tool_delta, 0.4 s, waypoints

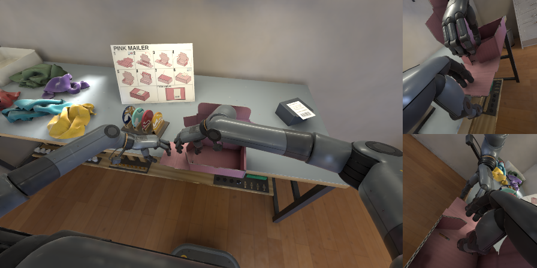R -51 546 370, -8 100 1, -98 -8 16, 50, tips 17 14 124, 27 80 125, 6 80 124, -16 80 121. L -174 597 375, 34 94 -6, -86 28 -44, 49, tips 17 -14 124, 27 -80 125, 6 -80 124, -13 -40 67. Base. Head 10 50. Camera 608, 0 77 64, 100 0 0

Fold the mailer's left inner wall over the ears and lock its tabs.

R500478533500500500499i500500500m500500500r500500500 L499503505500500500501t500500500i500500500m500499501r500500500 B500500500
